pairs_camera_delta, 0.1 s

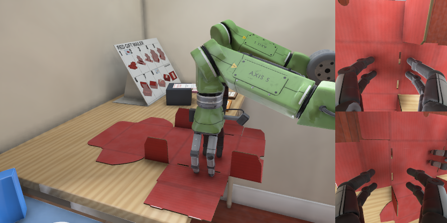R 158 2 810, -9 99 10, -38 6 -92, 70, tips 19 -43 146, 18 43 147, -18 43 147, -18 -42 147. L 104 125 626, 4 94 34, -39 33 -86, 71, tips 18 43 147, 18 -45 147, -18 -42 147, -18 43 147. Base. Camera 357, -3 -94 -35

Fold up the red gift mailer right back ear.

R: position x=+78 y=+9 z=+9 rotation rx=-4.6 ry=-0.4 rz=+0.6 grip=-1 index index_x=+0 index_y=+0 index_z=+0 middle middle_x=+0 middle_y=+0 middle_z=-1 ring ring_x=+0 ring_y=+0 ring_z=-1 | L: position x=-17 y=-9 z=+4 rotation rx=+0.1 ry=-0.2 rz=+0.0 grip=-1 thumb thumb_x=+0 thumb_y=+0 thumb_z=+0 index index_x=+0 index_y=+2 index_z=+0 middle middle_x=+0 middle_y=+1 middle_z=+0 ring ring_x=+0 ring_y=+0 ring_z=+0 | base forward=+0 left=+0 turn_left=+0.0
